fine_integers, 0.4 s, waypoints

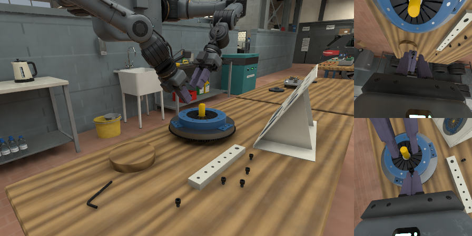R 472 -70 1034, 2 60 -80, 100 -3 0, 5. L 470 -15 1078, 0 -61 -79, 100 0 0, 25. Base. Camera 999 -581 1218, -71 62 -33, 67 75 -2
47183,-6996,103364,-18814,-18264,-6349,481,46977,-1453,107809,18458,18453,-6233,2514,0,0,0

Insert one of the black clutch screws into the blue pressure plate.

47000,-6956,103474,-18412,-18450,-6306,0,46973,-3899,104714,18467,18449,-6227,2514,1,1,0
